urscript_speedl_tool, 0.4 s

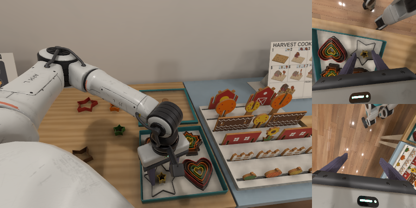R 431 203 -147, 0 100 0, -27 0 96, 128. L 20 496 231, 0 100 0, -91 0 -41, 60. Base. Head 40 40. Camera 527, 0 64 77, 100 0 0

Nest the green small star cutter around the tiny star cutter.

speedl(in_tool([0.000, 0.000, 0.000, 0.00, 0.00, 0.00]), a=5) # right
rq_move(0) # right
speedl(in_tool([-0.063, 0.017, -0.106, 0.01, 0.00, 0.02]), a=5) # left
rq_move(136) # left
set_base([0.000, 0.000, 0.000])
set_head([0.00, 0.00])
